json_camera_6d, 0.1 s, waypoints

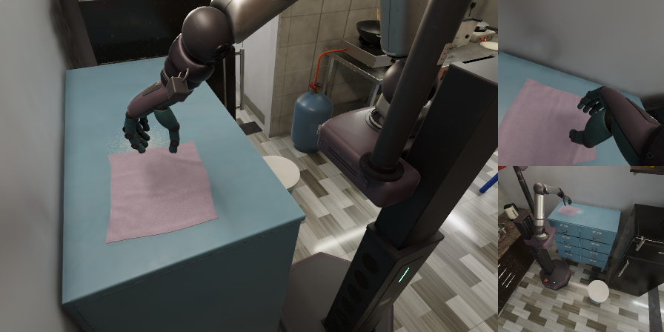R -179 -39 580, -1 74 67, -100 -5 3, 44, tips 15 17 125, 21 76 125, 4 77 125, -13 77 121, -27 79 109. Camera 1575, 2 -75 -66
{"arm": {"position": [-0.179, -0.039, 0.580], "rotation": [-0.057, 0.670, -0.740, -0.998, -0.048, 0.034], "gripper": 0.044, "thumb": [0.015, 0.017, 0.125], "index": [0.021, 0.076, 0.125], "middle": [0.004, 0.077, 0.125], "ring": [-0.013, 0.077, 0.121], "little": [-0.027, 0.079, 0.109]}}

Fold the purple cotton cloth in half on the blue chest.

{"arm": {"position": [-0.216, 0.029, 0.531], "rotation": [0.153, 0.674, -0.723, -0.988, 0.076, -0.138], "gripper": 0.044, "thumb": [0.015, 0.018, 0.124], "index": [0.022, 0.077, 0.125], "middle": [0.004, 0.077, 0.125], "ring": [-0.013, 0.077, 0.121], "little": [-0.027, 0.079, 0.109]}}
